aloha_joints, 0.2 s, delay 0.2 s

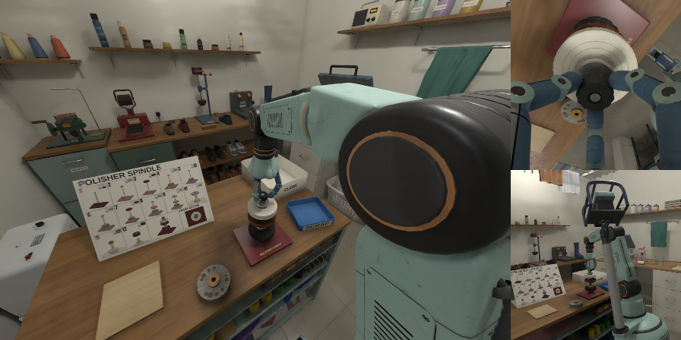R joints 12 1 94 2 74 167, 414 -86 236, 0 0 -100, -100 -1 0, 33, tips 0 -24 146, 21 11 147, -23 12 147. Torso joints 162. Base. Camera 57 163 613, 72 -44 -54, -52 -85 0
[0.218, 0.026, 1.634, 0.040, 1.291, 2.907, 0.23, 0.000, -0.024, 0.146, 0.021, 0.011, 0.147, -0.023, 0.012, 0.147, 0.162, 0.000, 0.000, 0.000]

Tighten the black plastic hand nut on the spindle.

[0.217, 0.026, 1.633, 0.038, 1.293, 2.921, 0.33, 0.000, -0.031, 0.146, 0.027, 0.016, 0.147, -0.027, 0.015, 0.147, 0.162, 0.000, 0.000, 0.000]
